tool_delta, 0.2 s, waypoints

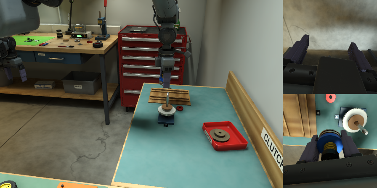R 106 381 855, 0 100 0, 11 0 -99, 49. L -734 489 1150, 0 100 0, 95 0 -30, 94. Base. Camera 522, 0 46 89, 100 0 0

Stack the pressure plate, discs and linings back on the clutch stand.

R500546483500500500490 L500500500 B500500500
